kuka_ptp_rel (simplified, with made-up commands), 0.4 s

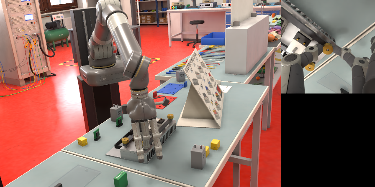R joints 6 53 -1 66 -19 72 -14, 751 -82 80, 0 0 -100, 97 -24 0, 20, tips 0 -24 175, 30 105 172, 0 20 177, -30 103 173. Torso joints 724. Base. Camera 1642 -448 606, -87 36 -34, 41 91 -8

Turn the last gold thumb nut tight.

PTP_REL {A1 3.82, A2 0.26, A3 7.01, A4 -0.22, A5 -6.50, A6 0.41, A7 -30.47}
GRIP(27.4)
SET_thumb({thumb_x 0.0, thumb_y -7.7, thumb_z 1.1})
SET_index({index_x 0.0, index_y 1.7, index_z -0.6})
SET_middle({middle_x 0.0, middle_y 8.4, middle_z 1.8})
